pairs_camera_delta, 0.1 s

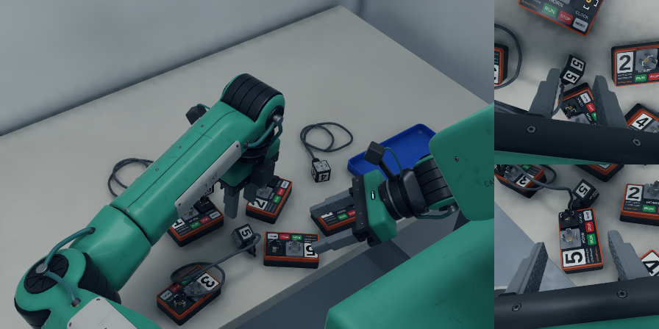R 116 102 1192, -84 37 40, 4 -69 73, 66. L -11 61 1201, -9 70 71, 64 -51 58, 37. Camera 959, 3 -73 -69

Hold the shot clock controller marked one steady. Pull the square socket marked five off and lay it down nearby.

R: position x=+0 y=+0 z=+0 | L: position x=+5 y=+11 z=-1 rotation rx=+1.2 ry=+1.9 rz=+3.3
